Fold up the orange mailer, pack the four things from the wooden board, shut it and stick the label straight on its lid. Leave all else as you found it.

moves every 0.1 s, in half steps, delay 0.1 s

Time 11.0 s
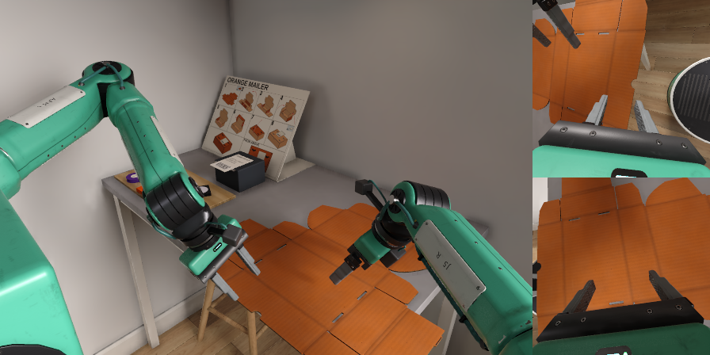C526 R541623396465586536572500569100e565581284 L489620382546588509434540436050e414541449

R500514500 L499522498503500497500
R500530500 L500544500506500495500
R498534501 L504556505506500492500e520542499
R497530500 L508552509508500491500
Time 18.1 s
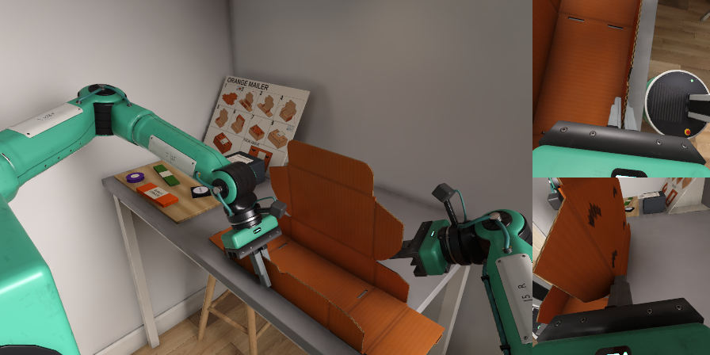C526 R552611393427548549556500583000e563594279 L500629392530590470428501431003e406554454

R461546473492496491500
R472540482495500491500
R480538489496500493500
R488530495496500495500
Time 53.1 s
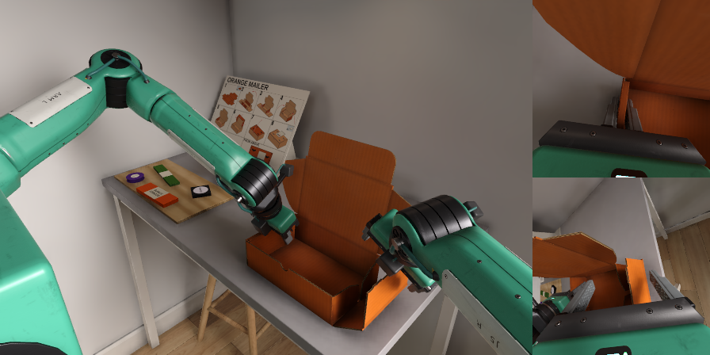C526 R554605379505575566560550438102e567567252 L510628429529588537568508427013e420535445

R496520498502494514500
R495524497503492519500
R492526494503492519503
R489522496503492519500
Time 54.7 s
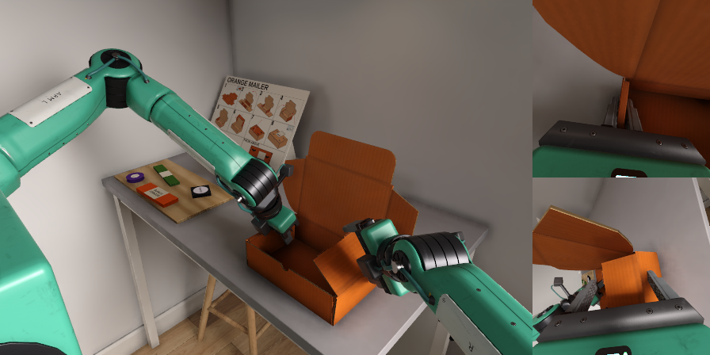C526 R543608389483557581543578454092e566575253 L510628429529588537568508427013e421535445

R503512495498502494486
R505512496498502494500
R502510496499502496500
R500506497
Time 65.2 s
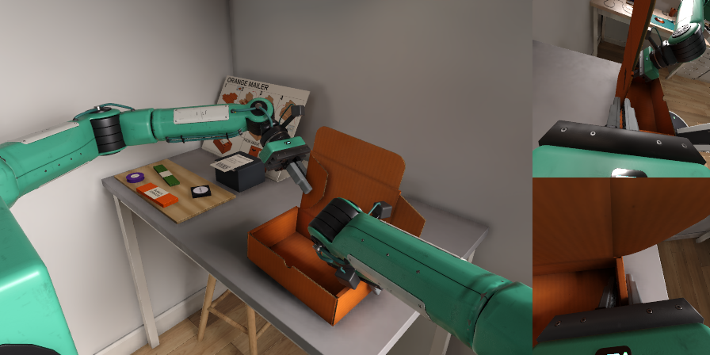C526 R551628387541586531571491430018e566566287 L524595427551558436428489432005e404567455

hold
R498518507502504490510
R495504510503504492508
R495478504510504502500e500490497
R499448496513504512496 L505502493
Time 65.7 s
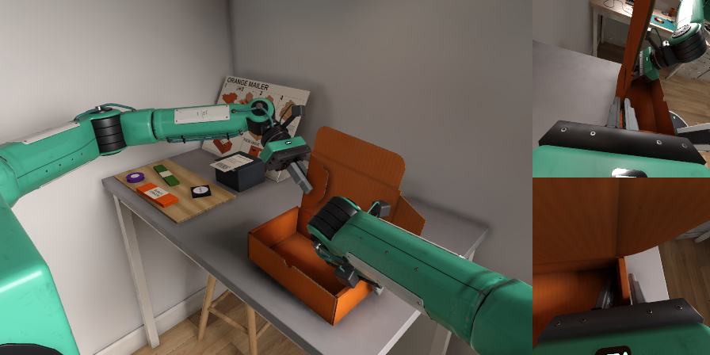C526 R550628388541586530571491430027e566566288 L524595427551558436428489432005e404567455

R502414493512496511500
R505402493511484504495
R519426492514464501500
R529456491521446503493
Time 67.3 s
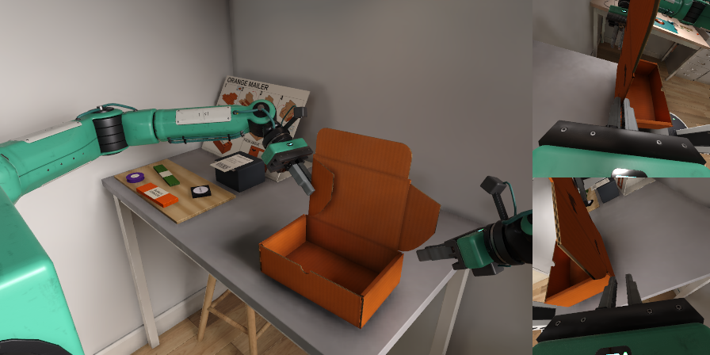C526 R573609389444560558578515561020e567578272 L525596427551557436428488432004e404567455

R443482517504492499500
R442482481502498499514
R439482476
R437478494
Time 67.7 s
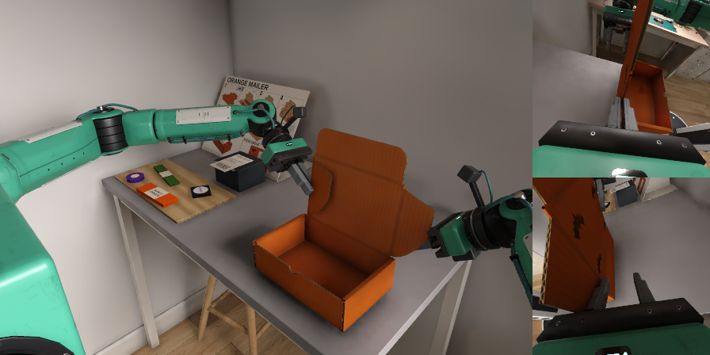C526 R565606395438557554571513569044e566579276 L525596427550557435427488432004e404567455

R441470517e502482506
R450462530497502500485e502478527
R457464539e500482540
R467472539496502498476e498484541
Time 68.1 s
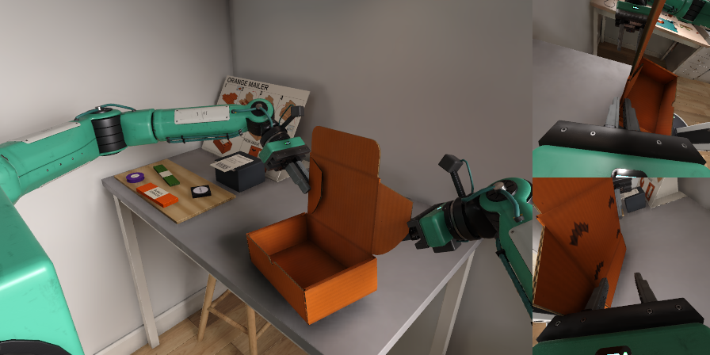C526 R553599394437555554570513570038e567577274 L524596429551557436427488432009e403567455

R482482534
R489492530497502497486
R493498519
hold
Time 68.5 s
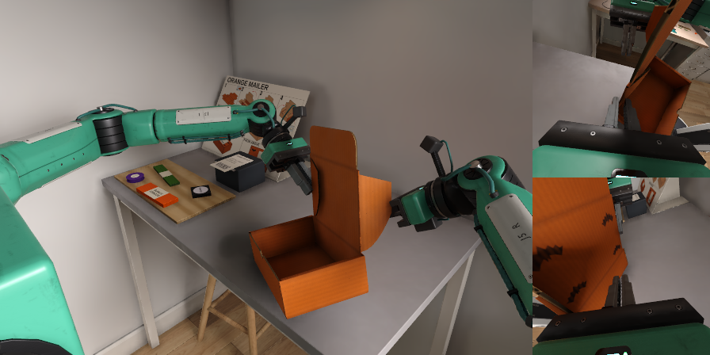C526 R549595401437556553570513570004e567575281 L525596427551557435427488433010e404567455

hold
L500498497
hold
hold
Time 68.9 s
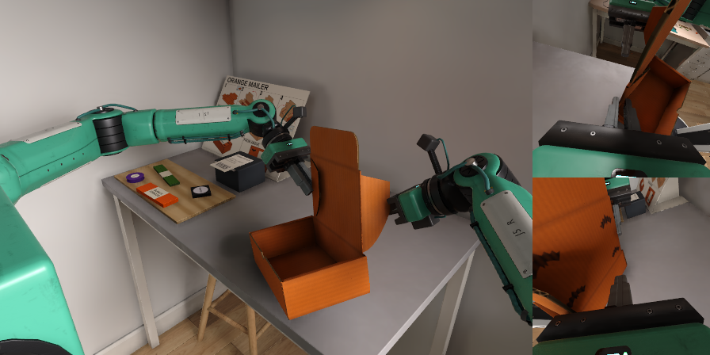C526 R549595402437557553571513569000e567574282 L525596427551557436427488432010e404567455

R500500500 L497498497503500500500
R501502502 L495498497
R502506506 L493498498504500502500
R506508510502502499500 L493500501
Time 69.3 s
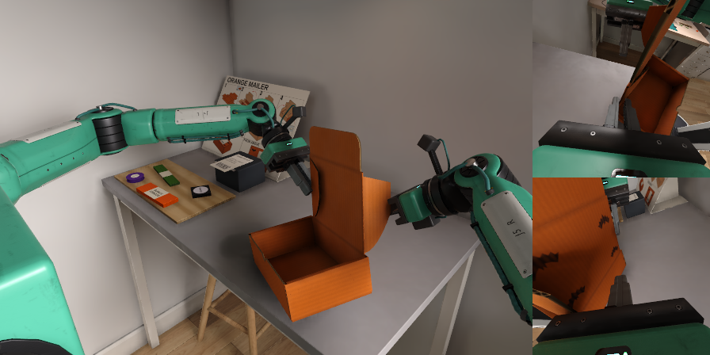C526 R549596403437557553571513569000e567574282 L524596427550558436427489433009e404567455

R510512512 L490500501504498502500
R513516515 L487500500505498503500
R513518518 L487500500507498505500
R517520517 L487502503507498505500
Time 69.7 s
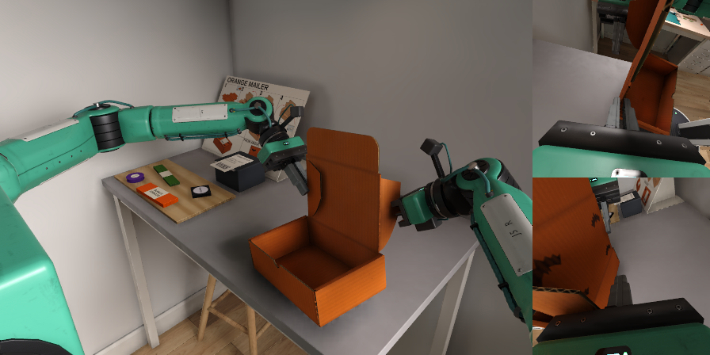C526 R552599406438557554571513569000e566576285 L522596427549562439427491432006e402565455

R525520508 L484500503507498505500
R533518498 L483500502507498505500
R538518491 L486502502507498505500
R539518487 L486502502505498506500
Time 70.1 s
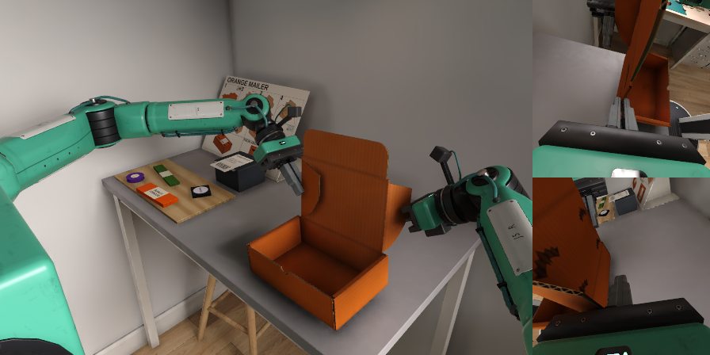C526 R559603407438557554571513569000e565578289 L519597428547567442427492432004e400563456

R541516486500502497500 L486502502505500506500
R538514483 L486502502504500505500
R533510483 L489502502504500505500
R527508485 L490502501
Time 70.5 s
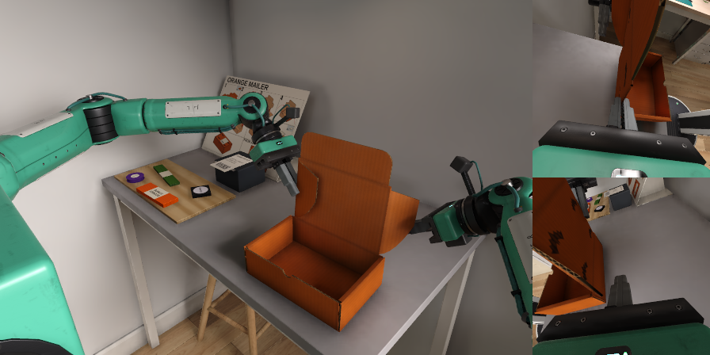C526 R567607404439557555572512568000e565579289 L516598429544571445428491431003e399561456

R519506489 L493500498501502502500
R510502494 L494500500501500502500
R505500496
R500498497
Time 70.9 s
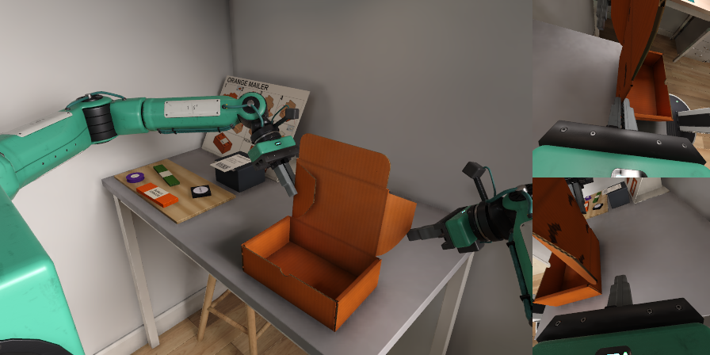C526 R571608403439557555572512568000e565579288 L515598429543572446428491431003e398560456

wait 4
R499496498 L497496497
hold
L497496497
hold
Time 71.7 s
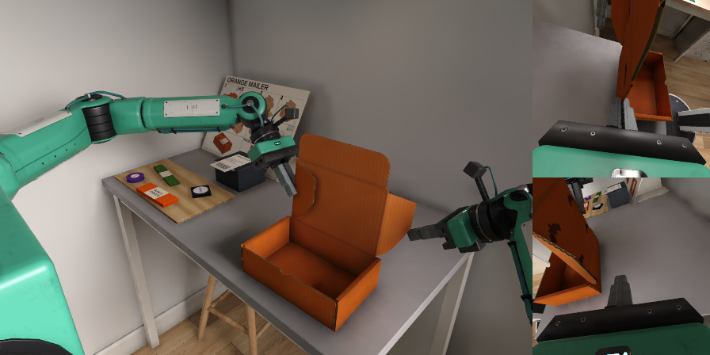C526 R571608403439557555572512568000e565579288 L515598429543573446428491431003e398560456

hold
L493494504502496499515
L484490509500492497532
L467486510500492497500
L453484504502494499513
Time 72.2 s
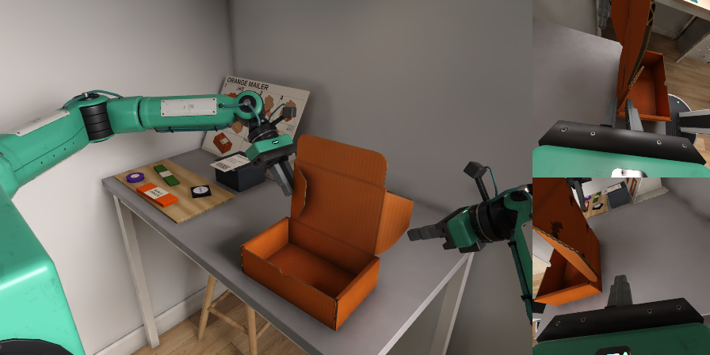C526 R572608403439557555572512568000e565579288 L514597430545572448430492429026e396559457

L441490487504496499500
L434502467508500501500
L436512447513500502500
L443520433514500504497e465482499
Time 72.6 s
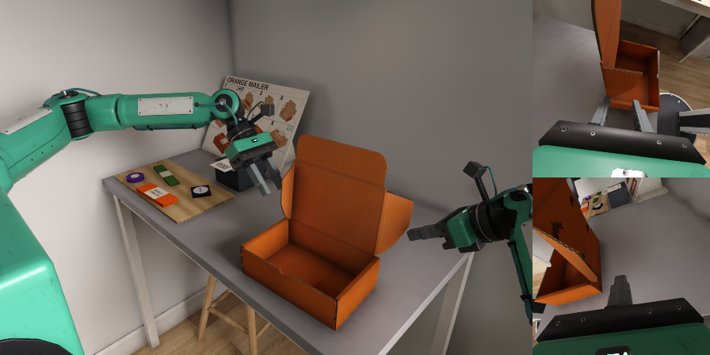C526 R571608403439557555572512568000e565579288 L502596427547574452432495426039e383558458

L456526424515502505500
L473528420516502510500
L494532416516500515500
L510532417516500515500
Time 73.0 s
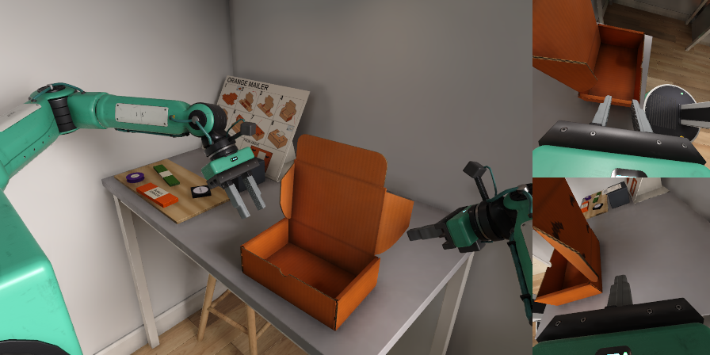C526 R571608402439557555572512568000e565579288 L493600414545580459432500426036e379554457

L517528428515500514500
L514520443510500512500e575478489
L507510468505500506500e543484492
hold
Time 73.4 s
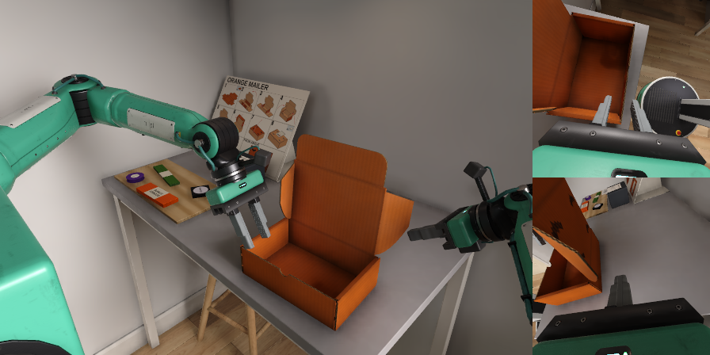C526 R572608403439557555572512568000e565579288 L496608396534589469432501426036e395548456

hold
L497498500500500500500
hold
L502502496500500500497
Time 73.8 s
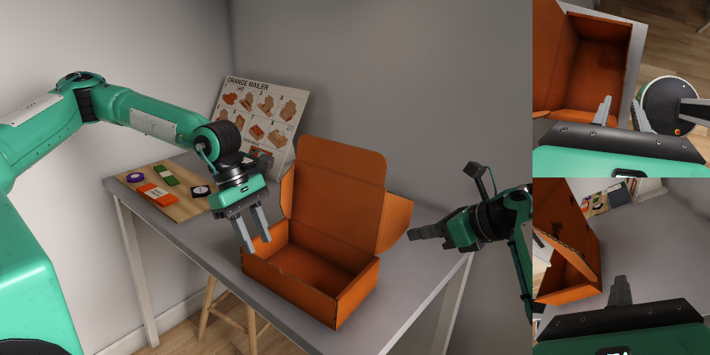C526 R571608403439557555572512568000e565579288 L496608395534589470432501426036e396547455

L512516490
L523534480501500502496
R499498498 L532546473503500503500
L535550470503498503494
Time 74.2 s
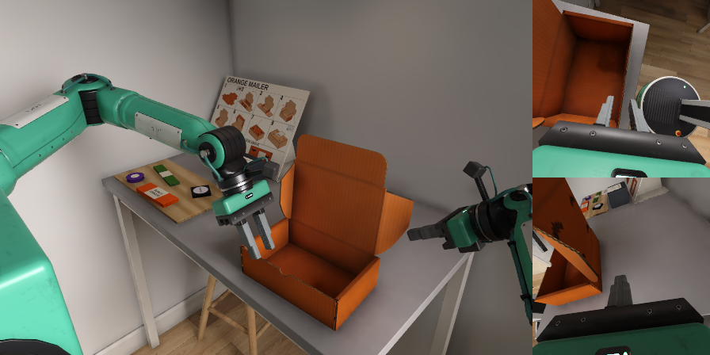C526 R571608402439557555572512568000e565579288 L498611393534589470432501426029e401549455

L531550471504498502500
L523548478503500500491
L511544488
L503538497
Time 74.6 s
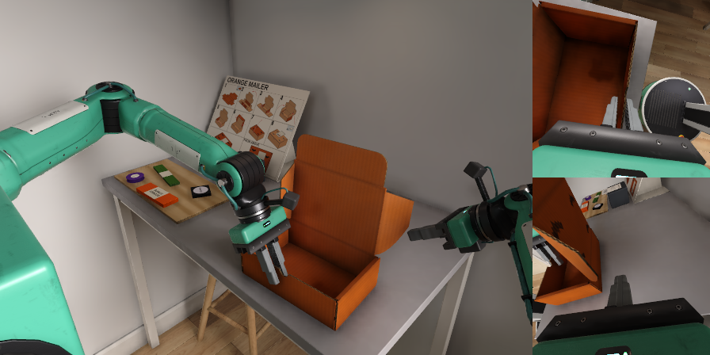C526 R572608402439557555572512568000e565579288 L506623387531591472433501426014e413553452

L497530500
R494496500502498499510 L497522500500500500494e504508499
R483486502505494496508 L497514500
R469478503506490495504 L499516498500500500490
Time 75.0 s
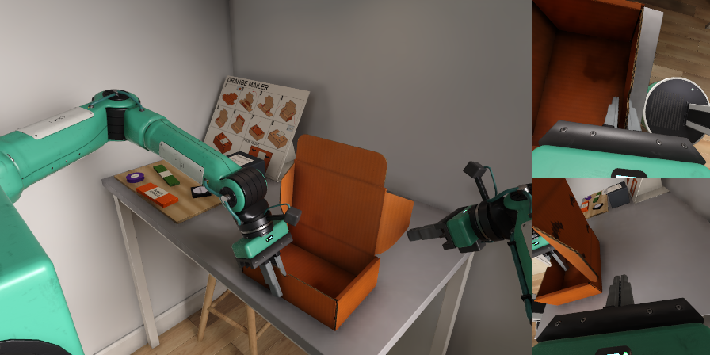C526 R571608402439557555572512568001e565579288 L506630386532591472433501426011e414556452

R464480492506492495500e504488483 L498518501
R464488473505494496516e506496461 L501522502
R469494455503496497500e507506449 L501522502
R465504451500498500518e506510445
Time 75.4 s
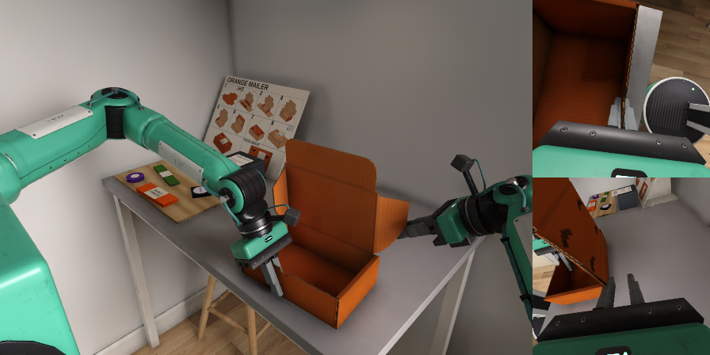C526 R564604400438557554568505573029e566578284 L506630386532591473433501426003e414556452

R455506460e504506449
R435504474498498501506
R432486501498498501500
R445474519
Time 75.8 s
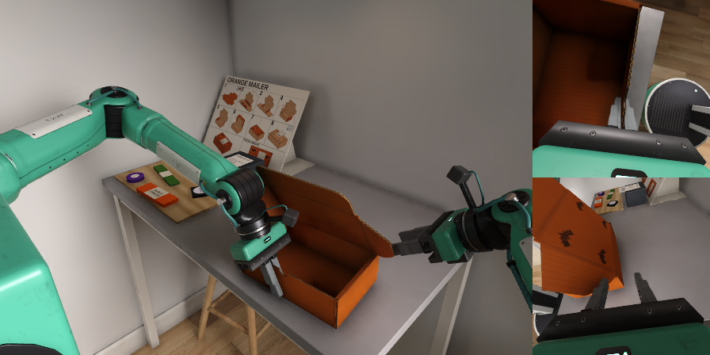C526 R559605391439558554568504573048e567579272 L506630386534591475434504425003e414555452

R456464525
R461460525
R467464529501500502497 L500522500497504503500
R473476526
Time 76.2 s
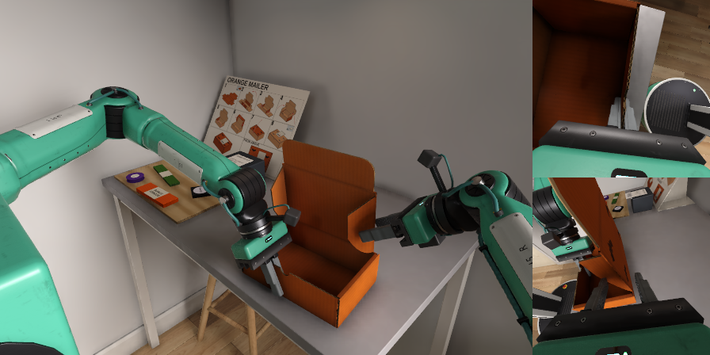C526 R547598395438558553567505574050e567576275 L506630386532591473434501425003e414556452

R487488519500500500488
R499496511500500500477
R505500509
R505500506500500500490
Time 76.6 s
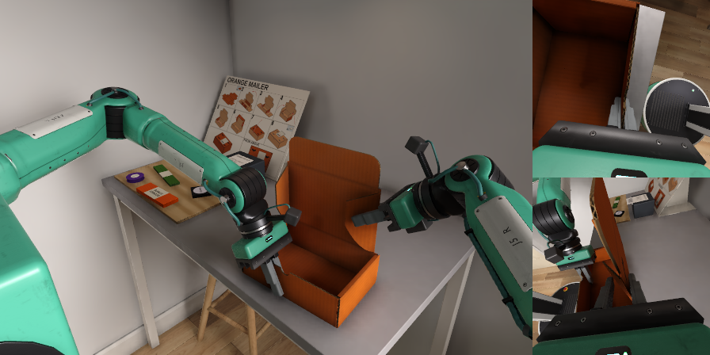C526 R544595399438558553567505574025e567575278 L506630386532591473434501425003e414556452

R507500508500502500489
R505500506
R503500503500500500500
hold
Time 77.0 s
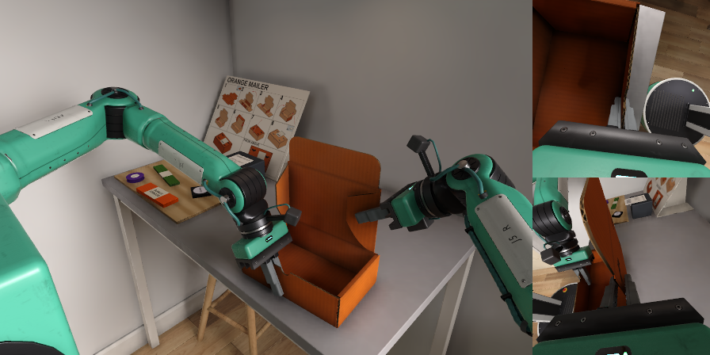C526 R545595400438557553568505574014e567575280 L506630386532591473434501425003e414556452

hold
R501500502500500500493
R501500502500500500493
R500500500500500500495
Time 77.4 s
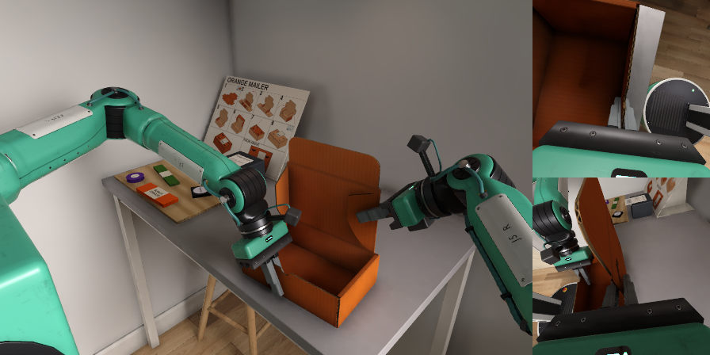C526 R545595400438557553567505574009e567576280 L506630386532591473434501425003e414556452

hold
R500500500498502501500
hold
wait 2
R501500504495502504500
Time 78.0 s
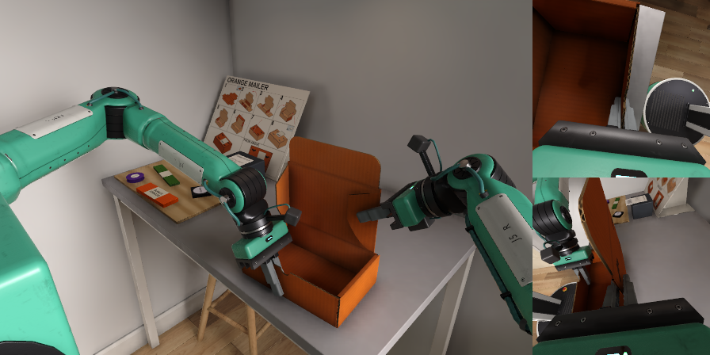C526 R545595400437557553567504574008e567576280 L506630386532591473434501425003e414556452

R504500507492500507500
R505502512491500508500
R503502513491500508500 L500522500500502500510
R503502513490500506500 L500516500500502500509
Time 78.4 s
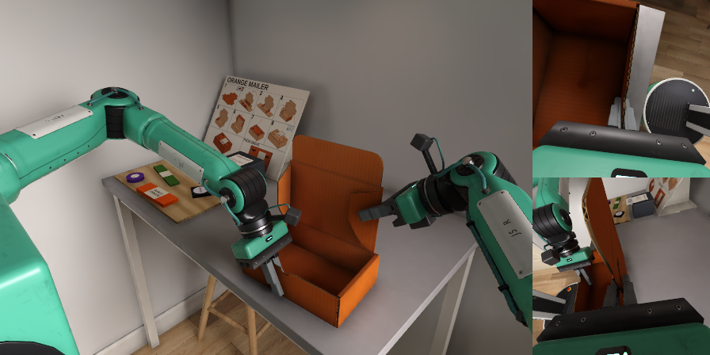C526 R546595401435557550566508575008e566575283 L506630386532591473434501425003e414556452

R502502514490500506500 L505508506500498500513
R502502514491500508500 L507500508
R502502509492500507533 L505492509500496497506
R506496489497502503500 L492464509
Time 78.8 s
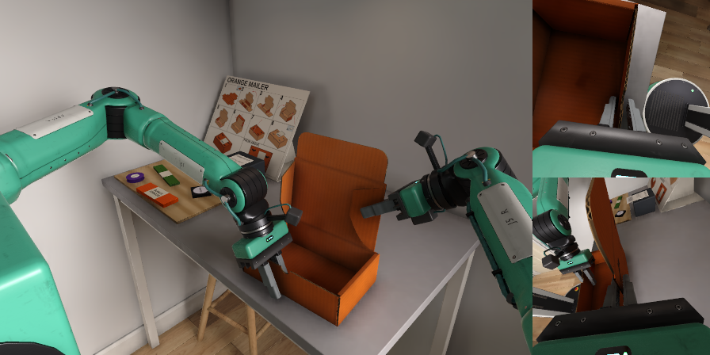C526 R548595404431556545563518575007e565575289 L506630387531591473434500424022e414556452

R515488469502502499539 L478434514
R532482451 L466414519500500500500
R545484445504502505508e507496459 L458410528501500502510
R550498441512504514500 L441430548504502505500
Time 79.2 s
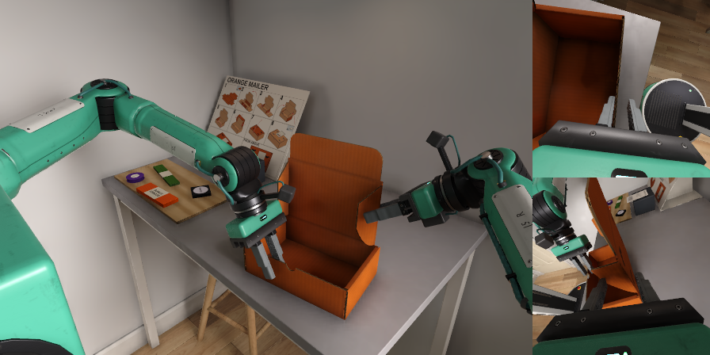C526 R552593399431556545564519575054e566574284 L503617390533591474436501423024e407550453

R546512440521504521508 L423456567507502508508e413478512
R513528444532504525500 L411474577506502510500e403486510
R474538451539506524506 L407482582508502512507e400494507
R448542458541504520500 L407488585509502511500e403502501
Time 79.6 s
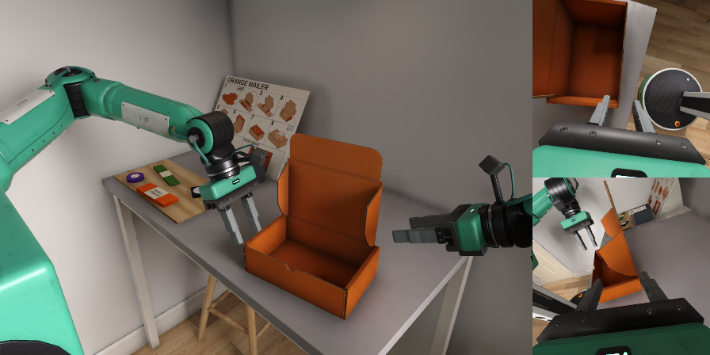C526 R561594387426542553564517575070e566582270 L490607401530593477435502424042e388544456

R439542466540504516504 L407492588509502511505e405508497
R447536475533502514500 L409496591509502511500e411508492
R462526483523502512500 L415500594509502511504
R479512491514500507500 L418504597508502512500
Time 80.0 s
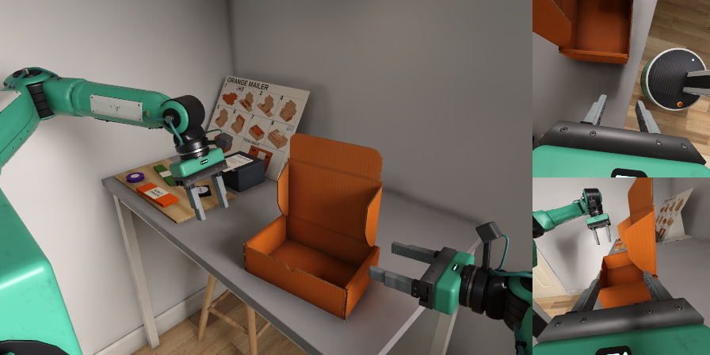C526 R549604378424511564565502576080e561597255 L468604422522596483434502425054e366545455

R492502497504500502500 L419506599508502512504
L419506599509502511500e436512484
L420506598508502509504e440512483
L419504596508500509500e447514482
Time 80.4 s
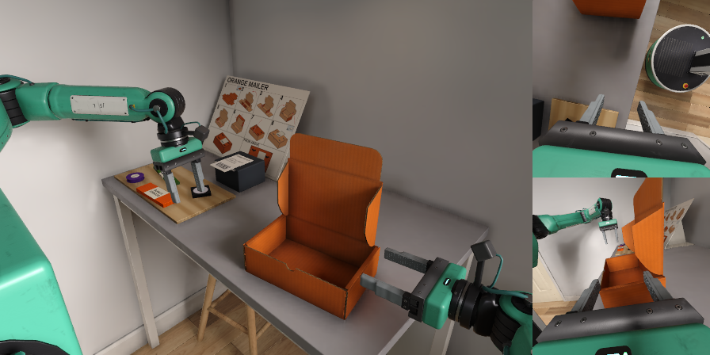C526 R546606378424505565565500576080e559601253 L451605444514598488432501426062e350549452

L419506599509500511504e450514482
L420506598509502511500e460512484
L420506598509502511504e467510486
L419506599509502511500e474510488
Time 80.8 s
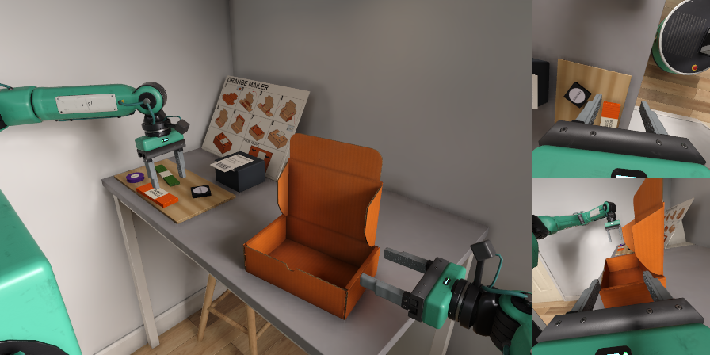C526 R546606378424506565565500576080e559601253 L434606465508599494431501427070e338552448

L422504596508502509500e478510490
R499500498 L433504581507500508500e486508493
L447502564507500508500e490504495
L468500536e500502500
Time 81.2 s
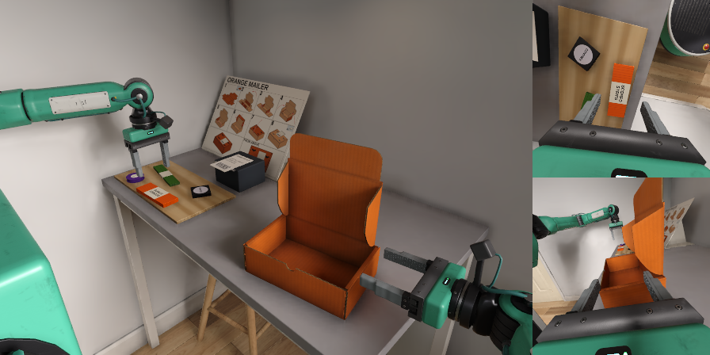C526 R546606378424506565565500576080e559601253 L419607483503600498431501428074e332554445

L489498512504500502503e500500500
Le504496502
hold
hold
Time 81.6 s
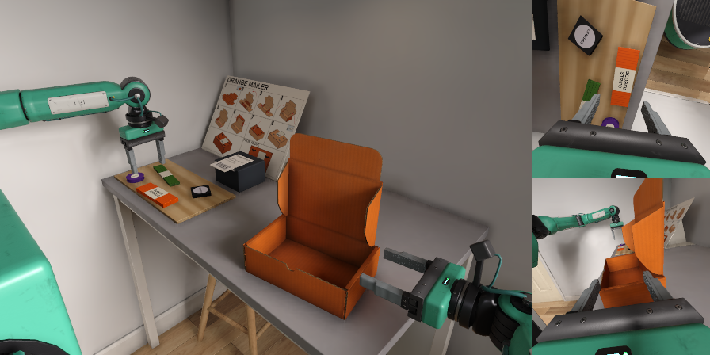C526 R546606378424506565565500576080e559601253 L414608490500600501431501428077e332554444

hold
hold
hold
R500500497
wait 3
R495502512500496500500 L496532498497500500500
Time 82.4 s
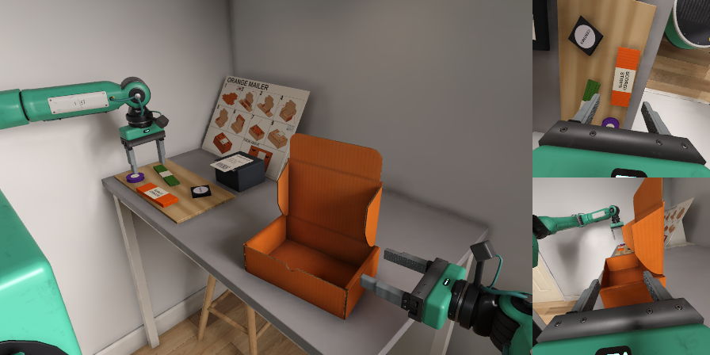C526 R546606378424506565565500576080e559601253 L414608490500600501431501428077e332554444

R491506529500492500500 L494564500497498500497
R489510539500490500500 L494578502
R490510538500492500500 L496574501500498500496
R494514521 L497558500
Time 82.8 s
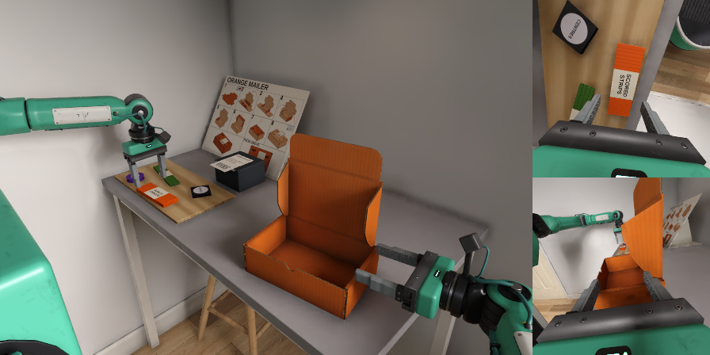C526 R545608384421505561561500580080e559603261 L413621490500600500431500427070e332556445

R497518505502498499500 L499536498500500500486
R499520496 L500516497
R500518497 L500506497500500500491
R500516497 L500502497
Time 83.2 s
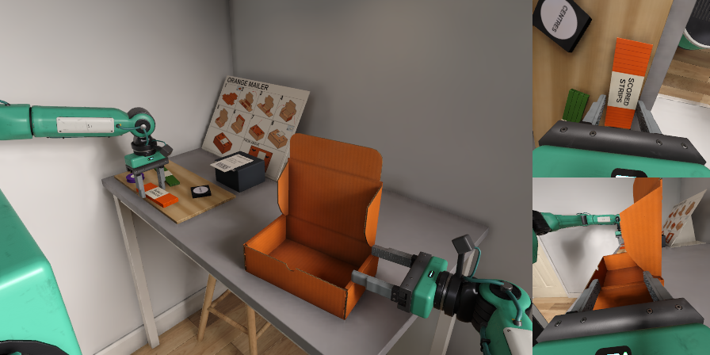C526 R544611386420505559559499580080e559605265 L413629491500600499432499427049e333558445

hold
hold
L499474498500500500496
L502442496
